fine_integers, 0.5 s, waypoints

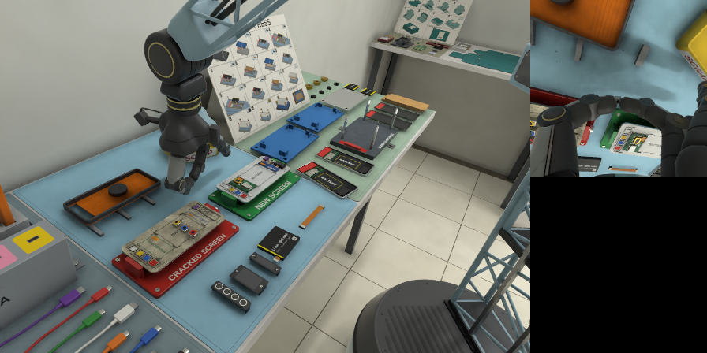R 805 -74 837, -4 -11 -99, -36 -93 11, 3, tips 0 -15 158, 30 118 162, 0 11 160, -30 118 163. Camera 740 554 1285, -12 -82 -56, -99 7 10
80524,-7433,83668,29788,-5573,-296,303,0,-1490,15773,3034,11802,16238,0,1143,15971,-3034,11783,16276

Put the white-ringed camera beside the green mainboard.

74062,-6871,86424,28723,-9665,-485,43,0,-1399,15703,3034,11786,16251,0,1007,15880,-3034,11775,16284
